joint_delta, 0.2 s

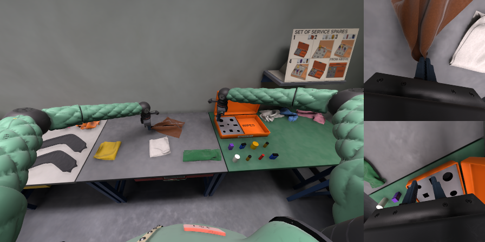R joints 84 52 -105 95 84 -70 -31, 806 -346 942, 0 0 -100, 97 -26 0, 35. L joints 77 38 -103 88 79 -68 -27, 824 194 852, 0 0 -100, -99 -16 0, 3. Torso joints 819. Base. Head -5 44. Camera 149 -9 1581, 71 -6 -70, -9 -100 0

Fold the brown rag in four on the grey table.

R499496501503498499508500 L500500500500500500500498 B500500500 E499500
